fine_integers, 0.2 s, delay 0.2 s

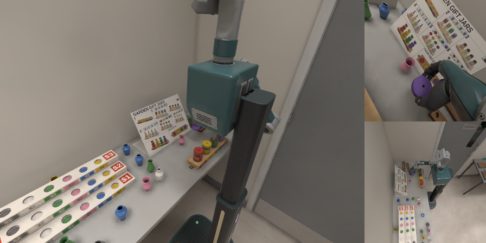R 322 -278 130, 1 1 -100, 89 46 1, 48, tips 16 16 124, 24 80 125, 6 79 125, -10 43 56, -22 41 51. Base. Camera -241 550 780, 54 -65 -53, -76 -65 3
32205,-27811,12990,-16351,-26819,-184,4838,1582,1594,12431,2368,7966,12518,598,7898,12511,-1048,4302,5611,-2198,4138,5063,0,0,0

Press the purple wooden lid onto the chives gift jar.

25527,-33062,13846,-16627,-26633,-188,3369,2000,6132,10725,2191,5350,11916,563,5600,11806,-1069,4326,5603,-2127,4056,5108,9,-5,-2
